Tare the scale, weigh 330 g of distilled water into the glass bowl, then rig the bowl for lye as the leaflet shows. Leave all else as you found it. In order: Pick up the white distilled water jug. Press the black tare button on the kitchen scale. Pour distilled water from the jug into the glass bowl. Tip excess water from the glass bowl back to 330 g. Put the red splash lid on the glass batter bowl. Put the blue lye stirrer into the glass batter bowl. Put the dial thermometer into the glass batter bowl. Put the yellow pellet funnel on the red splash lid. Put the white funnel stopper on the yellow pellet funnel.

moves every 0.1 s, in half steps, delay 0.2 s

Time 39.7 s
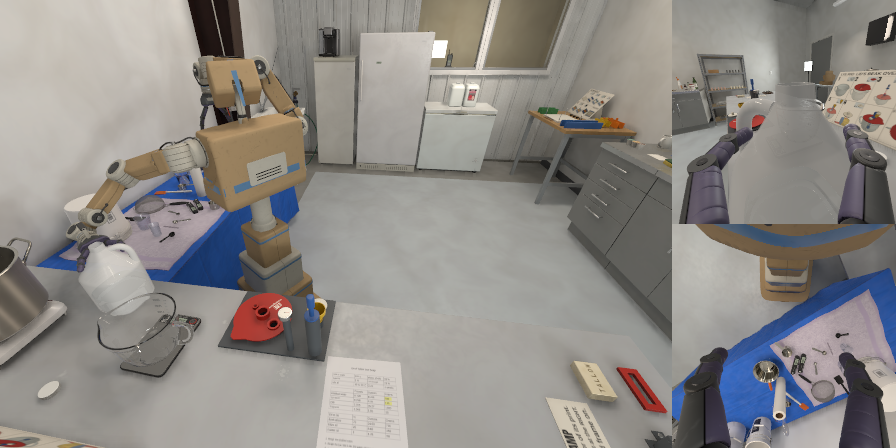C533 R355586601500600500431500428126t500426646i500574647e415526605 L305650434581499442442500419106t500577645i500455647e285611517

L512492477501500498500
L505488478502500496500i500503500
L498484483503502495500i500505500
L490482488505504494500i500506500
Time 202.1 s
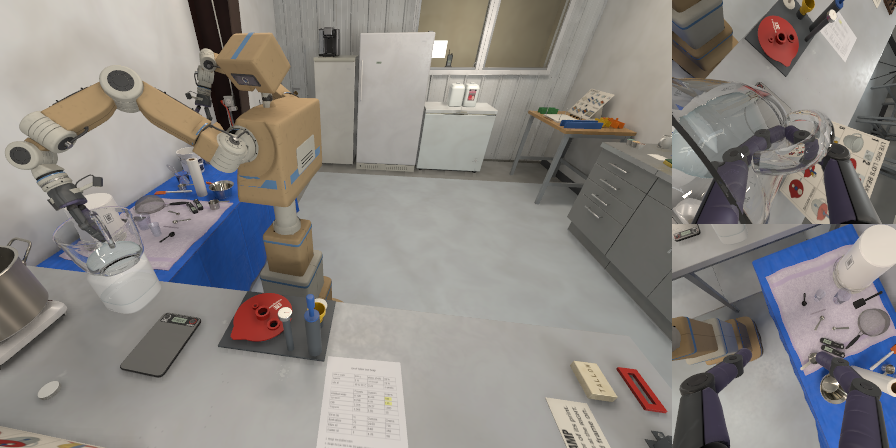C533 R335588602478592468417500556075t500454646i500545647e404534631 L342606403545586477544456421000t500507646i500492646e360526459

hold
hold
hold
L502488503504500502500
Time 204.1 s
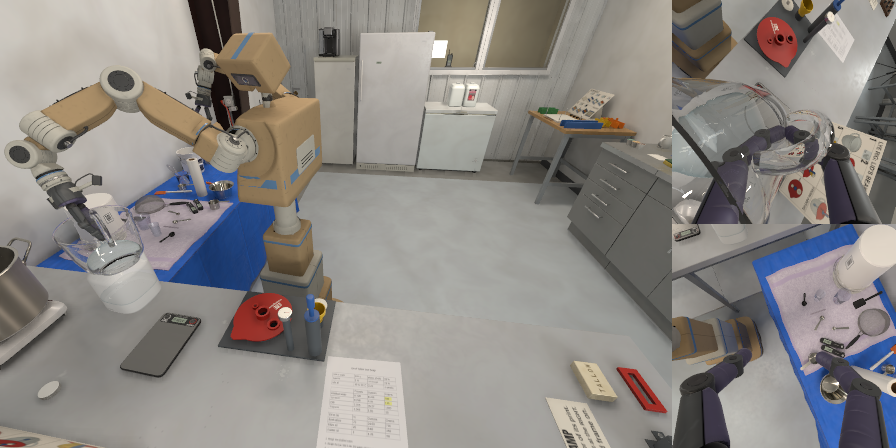C533 R335588602478592468417500556075t500454646i500545647e404534631 L342606403546586476543455422000t500507646i500492646e360526459

hold
hold
hold
hold
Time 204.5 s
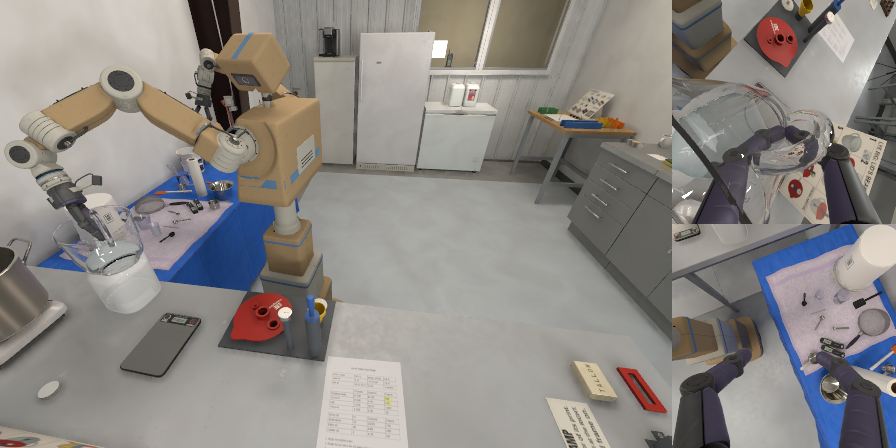C533 R335588602478592468417500556075t500454646i500545647e404534631 L342606403546586476543455422000t500507646i500492646e360526459

hold
hold
hold
hold
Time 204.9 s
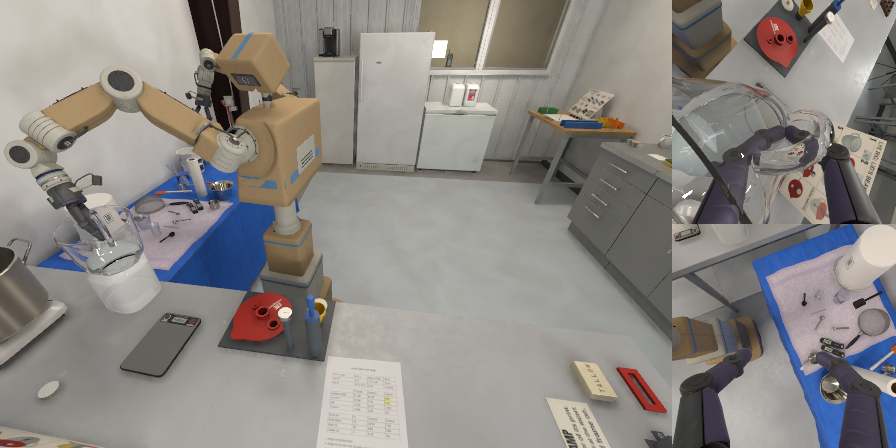C533 R335588602478592468417500556075t500454646i500545647e404534631 L342606403546586476543455422000t500507646i500492646e360526459

hold
hold
hold
hold
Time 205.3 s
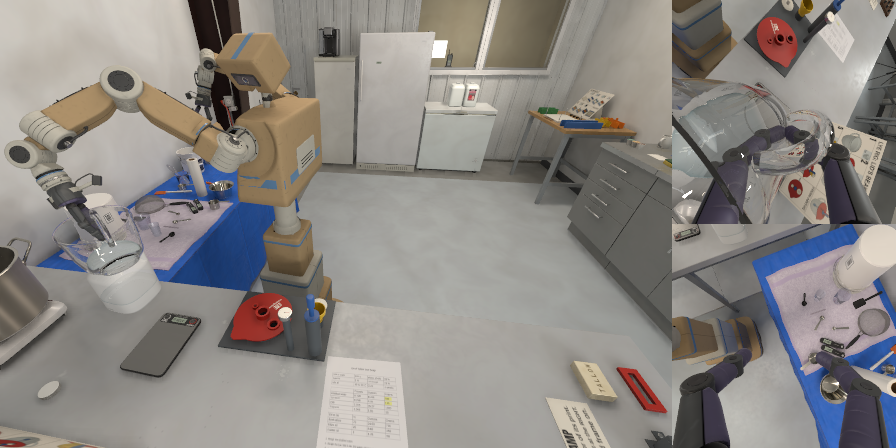C533 R335588602478592468417500556075t500454646i500545647e404534631 L342606403546586476543455422000t500507646i500492646e360526459

hold
hold
hold
hold
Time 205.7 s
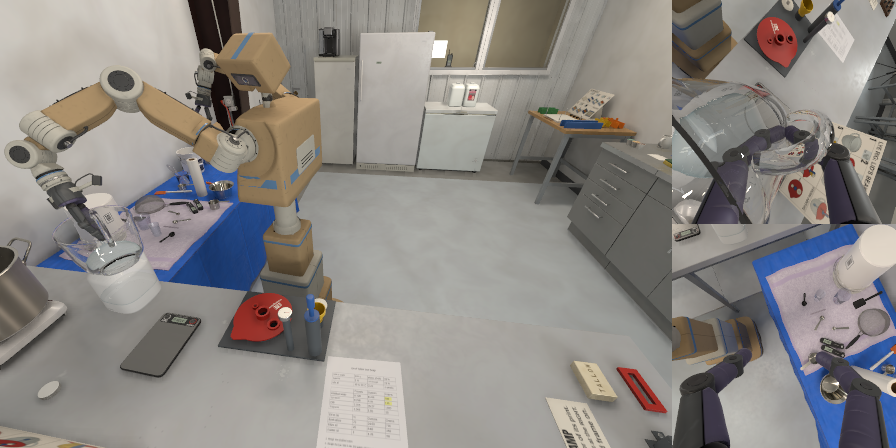C533 R335588602478592468417500556075t500454646i500545647e404534631 L342606403546586476543455422000t500507646i500492646e360526459

hold
hold
hold
hold
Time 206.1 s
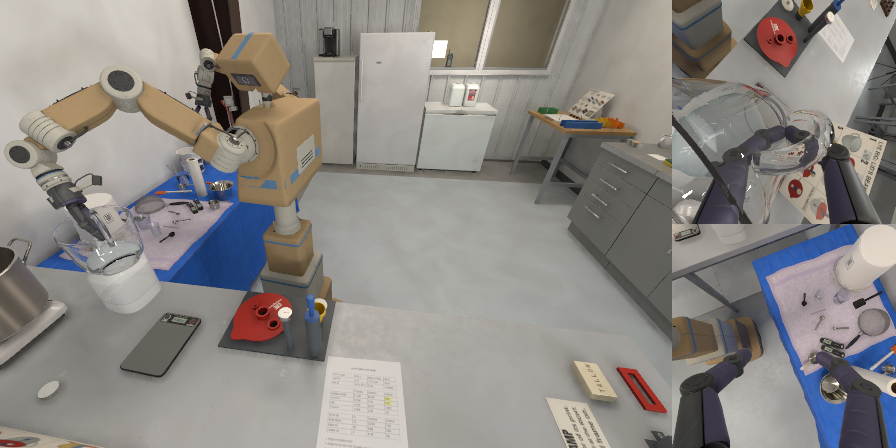C533 R335588602478592468417500556075t500454646i500545647e404534631 L342606403546586476543455422000t500507646i500492646e360526459

hold
hold
hold
hold
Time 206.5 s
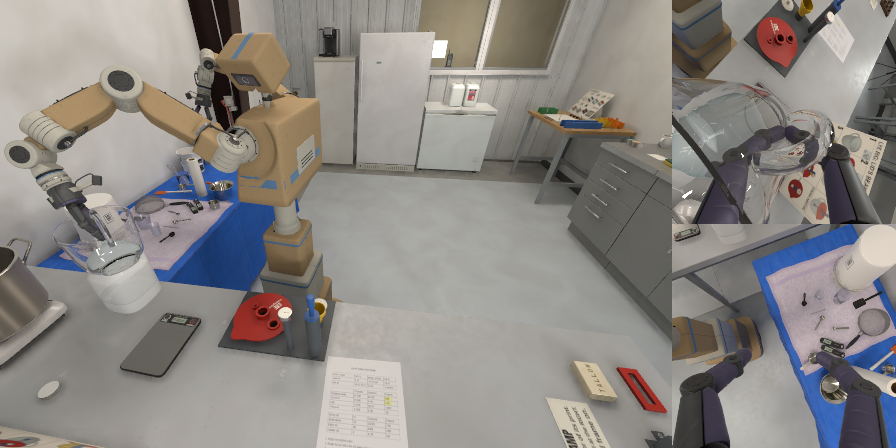C533 R335588602478592468417500556075t500454646i500545647e404534631 L342606403546586476543455422000t500507646i500492646e360526459

hold
hold
hold
hold
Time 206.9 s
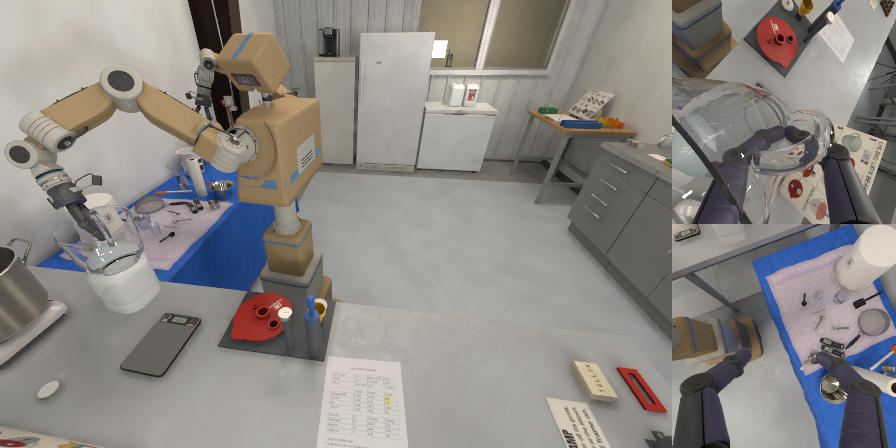C533 R335588602478592468417500556075t500454646i500545647e404534631 L342606403546586476543455422000t500507646i500492646e360526459

hold
hold
hold
hold
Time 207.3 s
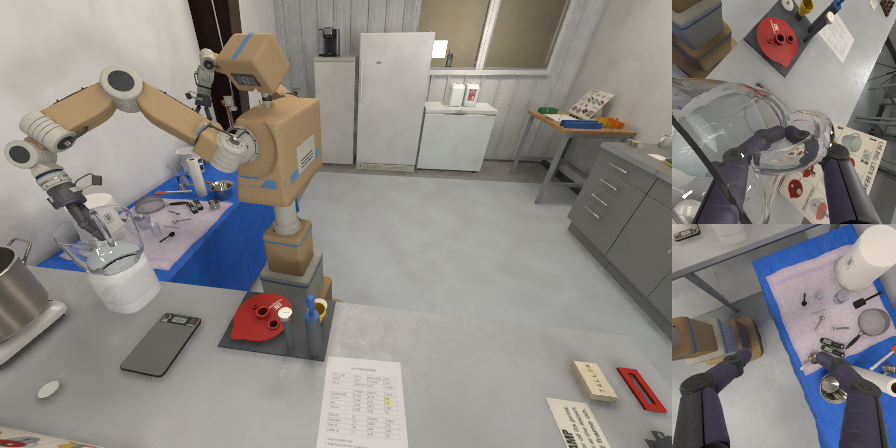C533 R335588602478592468417500556075t500454646i500545647e404534631 L342606403546586476543455422000t500507646i500492646e360526459

hold
hold
hold
hold
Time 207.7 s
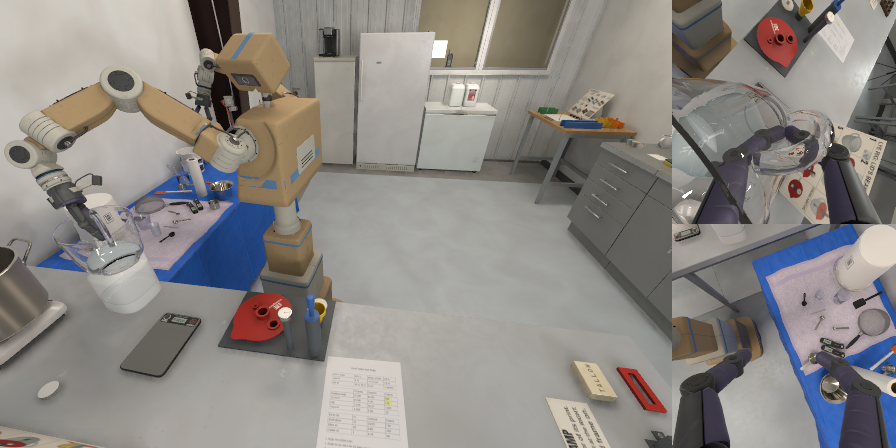C533 R335588602478592468417500556075t500454646i500545647e404534631 L342606403546586476543455422000t500507646i500492646e360526459

hold
hold
hold
hold
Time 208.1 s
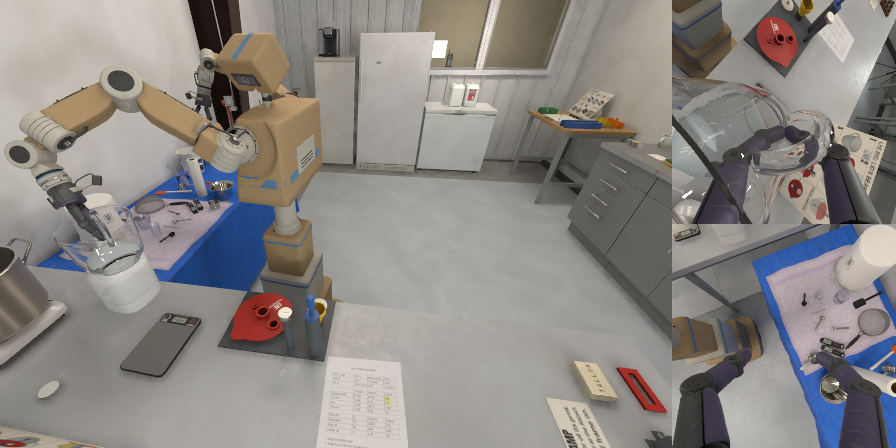C533 R335588602478592468417500556075t500454646i500545647e404534631 L342606403546586476543455422000t500507646i500492646e360526459

hold
hold
hold
hold
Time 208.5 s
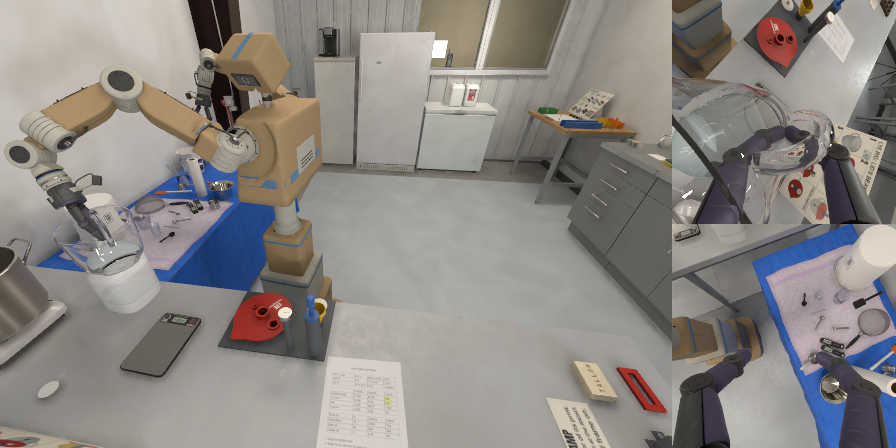C533 R335588602478592468417500556075t500454646i500545647e404534631 L342606403546586476543455422000t500507646i500492646e360526459

hold
hold
hold
hold
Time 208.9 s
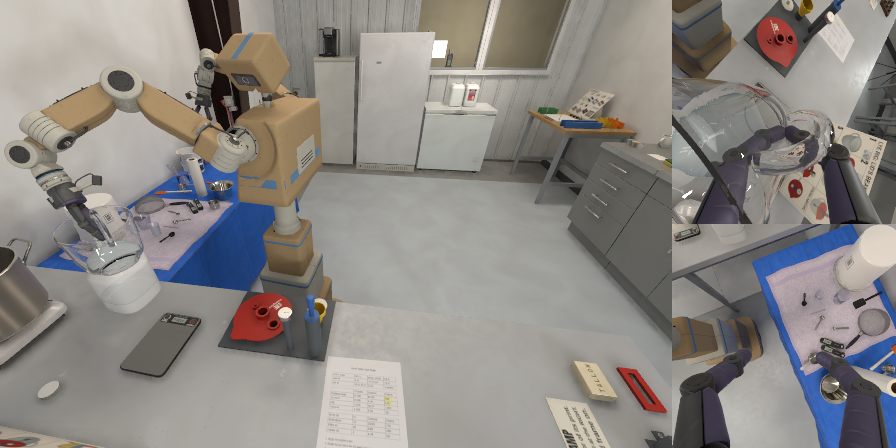C533 R335588602478592468417500556075t500454646i500545647e404534631 L342606403546586476543455422000t500507646i500492646e360526459

hold
hold
hold
hold
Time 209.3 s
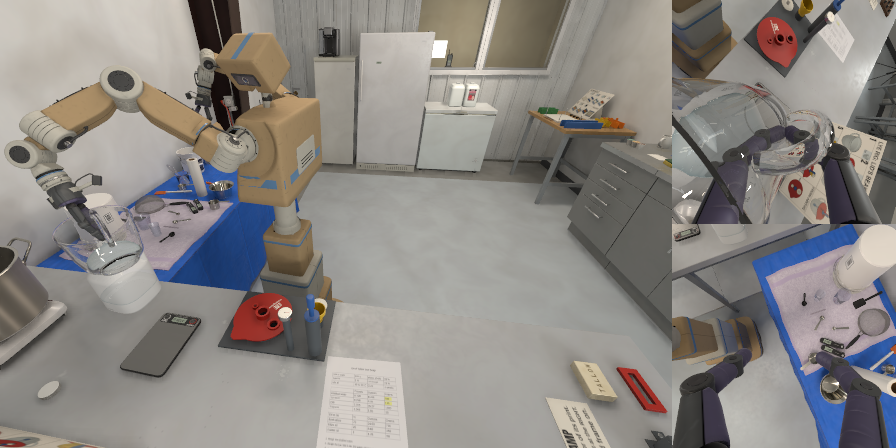C533 R335588602478592468417500556075t500454646i500545647e404534631 L342606403546586476543455422000t500507646i500492646e360526459

hold
hold
hold
hold
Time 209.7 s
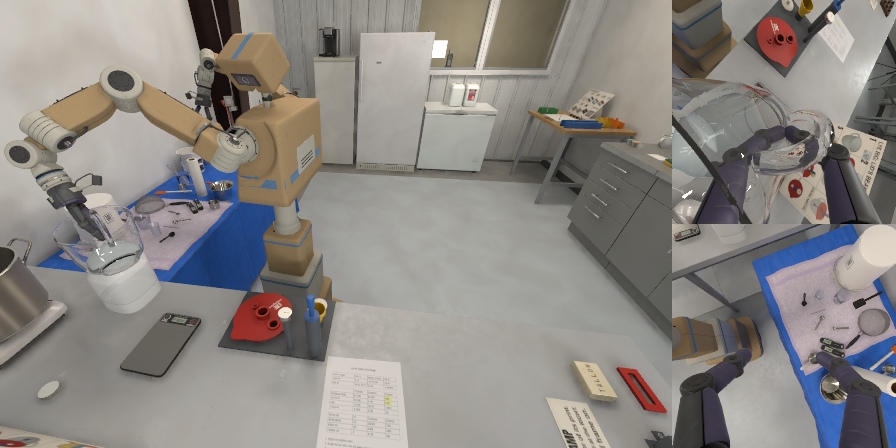C533 R335588602478592468417500556075t500454646i500545647e404534631 L342606403546586476543455422000t500507646i500492646e360526459

hold
hold
hold
hold
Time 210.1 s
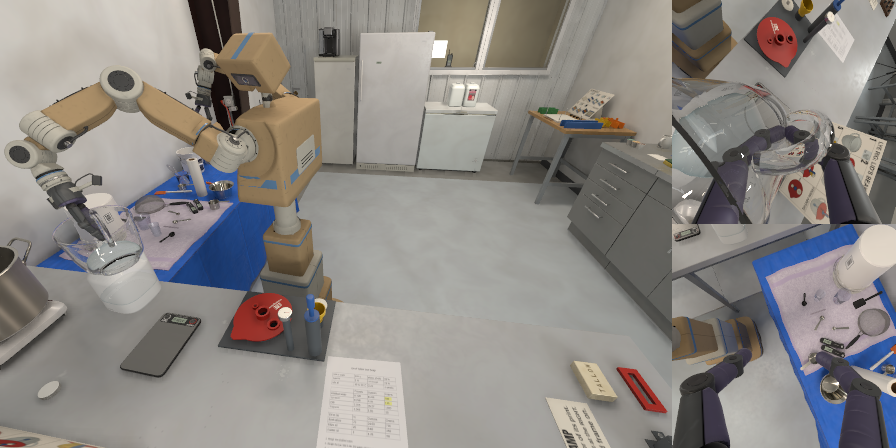C533 R335588602478592468417500556075t500454646i500545647e404534631 L342606403546586476543455422000t500507646i500492646e360526459

hold
hold
hold
hold
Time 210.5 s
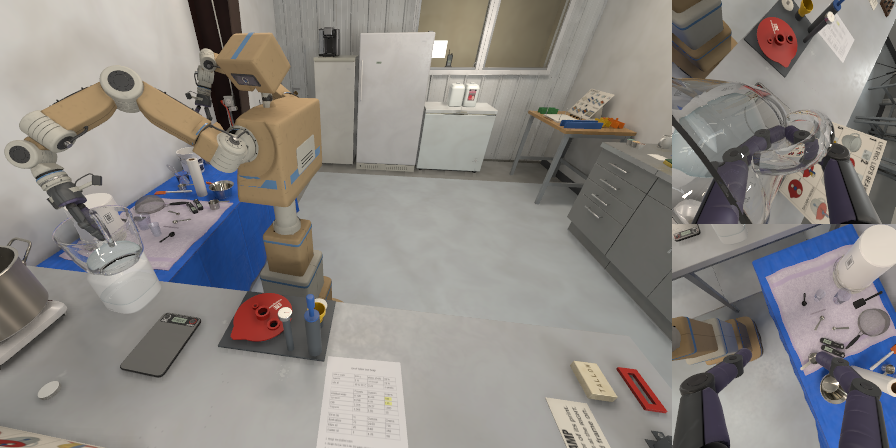C533 R335588602478592468417500556075t500454646i500545647e404534631 L342606403546586476543455422000t500507646i500492646e360526459

L504490502
L506492501505500504500
L507494500506500506500
L506494498507500507500
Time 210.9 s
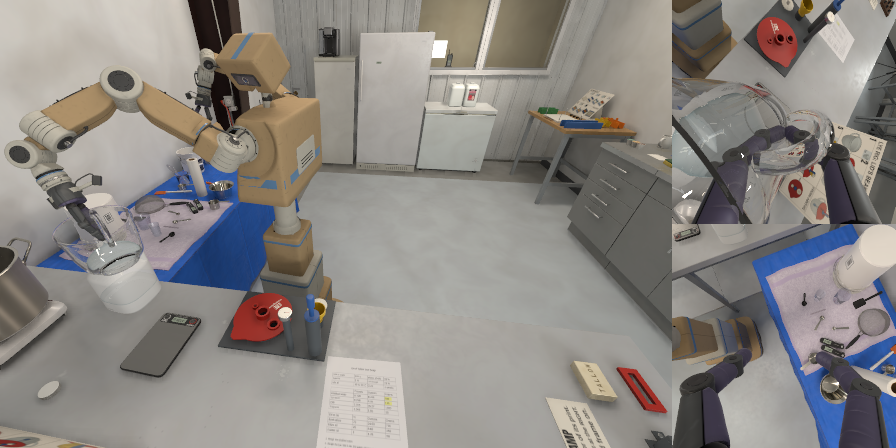C533 R335588602478592468417500556075t500454646i500545647e404534631 L342606403546586476543455422000t500507646i500492646e360526459

L506494498507500507500
L507496500507500507500
L507496500507500510500
L507496500507500510500
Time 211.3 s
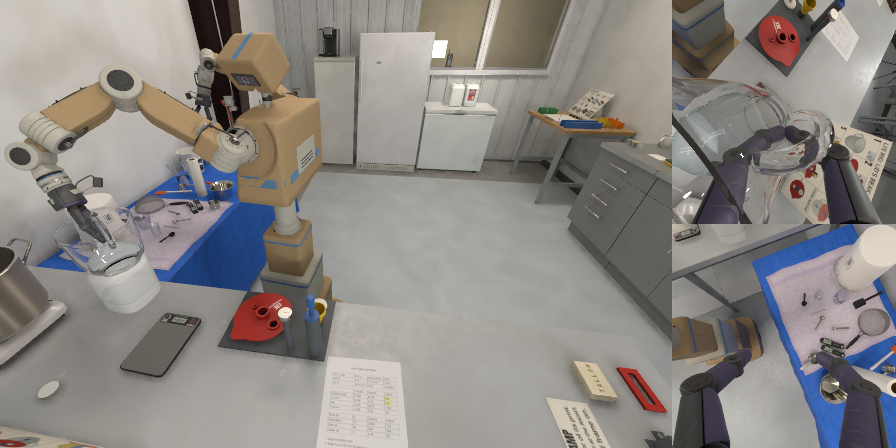C533 R335588602478592468417500556075t500454646i500545647e404534631 L343607402544587478544458421000t500507646i500492646e360525458

L507494500507500507500
L507496500507500507500
L507494500507500507500
L506494501
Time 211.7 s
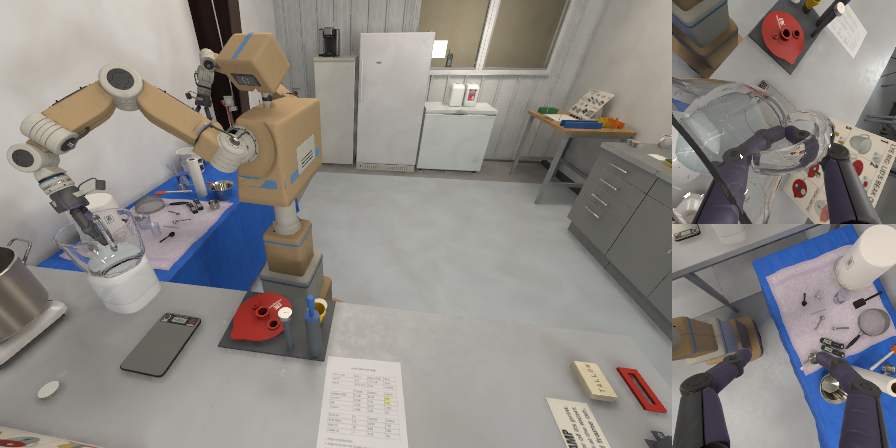C533 R335588602478592468417500556075t500454646i500545647e404534631 L344608402541589481545462420000t500507646i500492646e361524457

hold
L502490503505500504500
hold
hold
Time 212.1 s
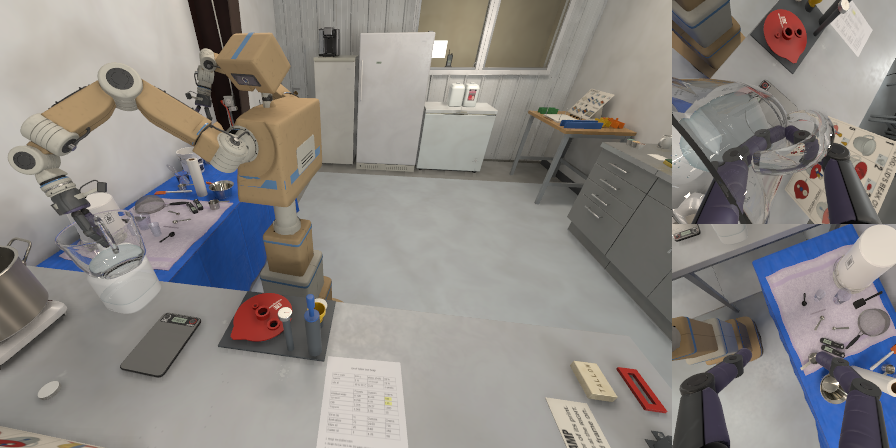C533 R335588602478592468417500556075t500454646i500545647e404534631 L344610401539590482546464419000t500508646i500493646e361524456

L504488502503500505500
hold
hold
hold
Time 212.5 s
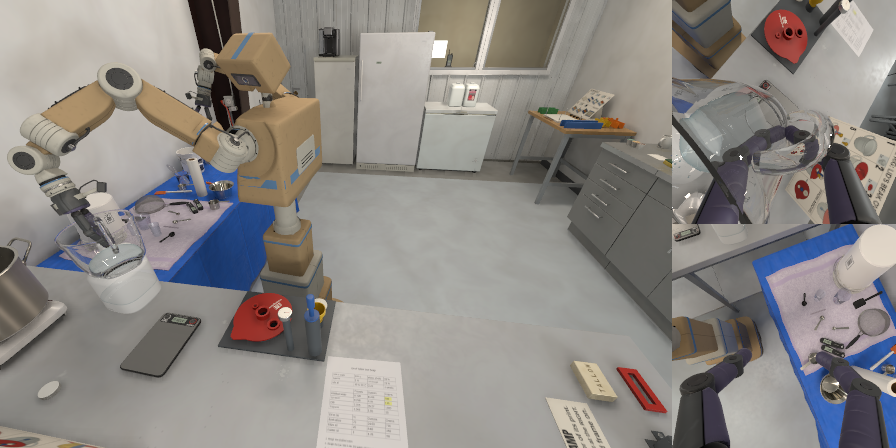C533 R335588602478592468417500556075t500454646i500545647e404534631 L344610401539590483546464419000t500507646i500493646e362524455

hold
hold
hold
hold
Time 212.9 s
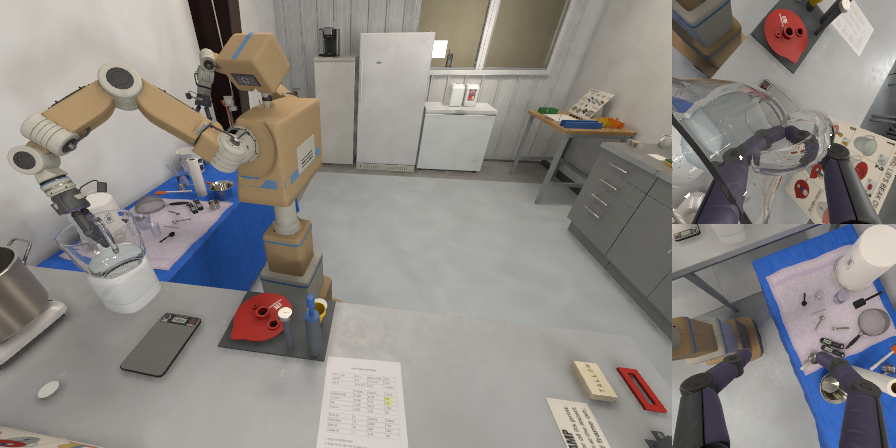C533 R335588602478592468417500556075t500454646i500545647e404534631 L344609401539590482546464419000t500507646i500493646e362524455

hold
hold
hold
hold
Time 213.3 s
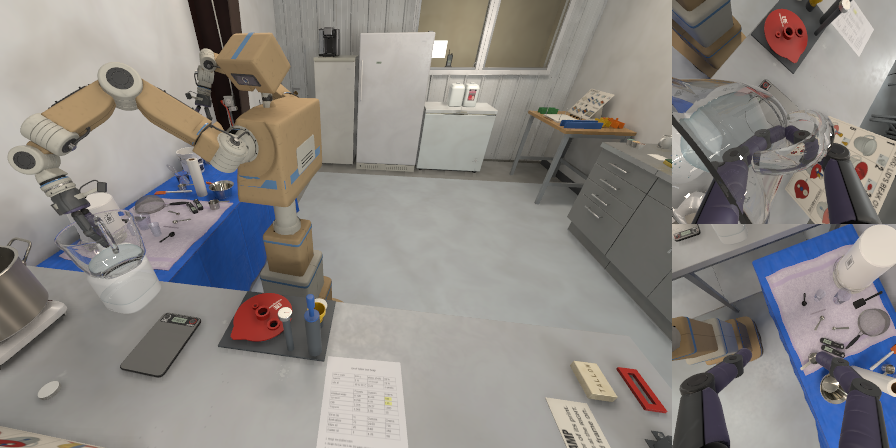C533 R335588602478592468417500556075t500454646i500545647e404534631 L344609401539590482546464419000t500507646i500493646e362524455

hold
hold
hold
hold
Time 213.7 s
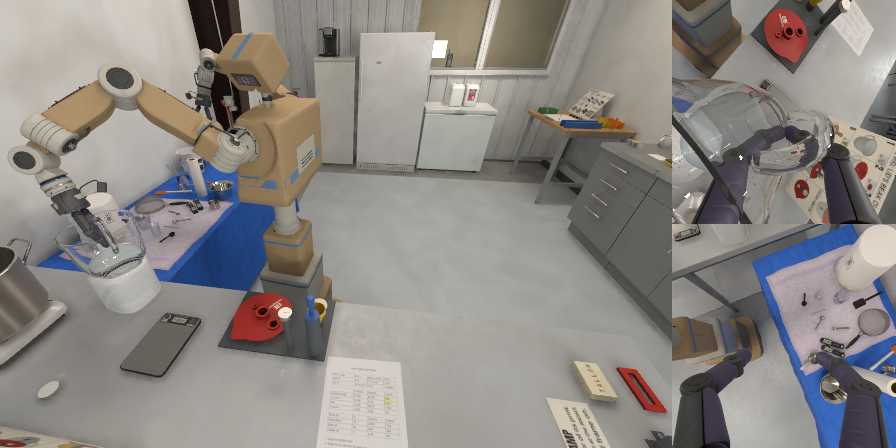C533 R335588602478592468417500556075t500454646i500545647e404534631 L344609401539590482546464419000t500507646i500493646e362524455

hold
hold
hold
hold
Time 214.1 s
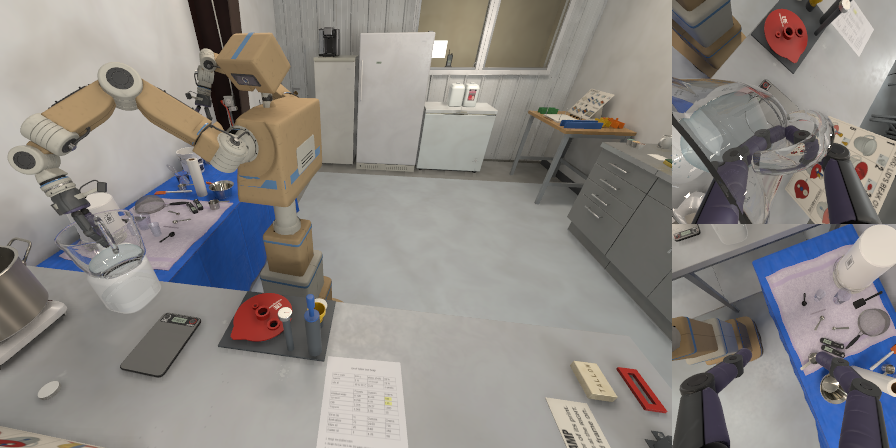C533 R335588602478592468417500556075t500454646i500545647e404534631 L344609401539590482546464419000t500507646i500493646e362524455

hold
hold
hold
hold
